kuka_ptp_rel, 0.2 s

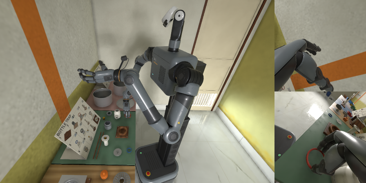R joints 2 65 -63 101 89 -19 -70, 274 -255 32, 0 0 -100, 26 96 0, 47, tips 17 14 124, 26 76 124, 6 79 125, -13 42 57. L joints 18 22 -8 136 -162 57 -60, 536 15 679, 51 -85 14, -85 -48 22, 96, tips 17 13 122, 29 -106 123, 6 -107 125, -18 -107 121. Torso joints 878. Base. Camera 501 663 930, -28 -79 -54, -95 30 4

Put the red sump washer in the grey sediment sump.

R: PTP_REL {A1 -2.39, A2 1.26, A3 0.40, A4 5.56, A5 -16.63, A6 1.83, A7 18.52}
R: GRIP(32.3)
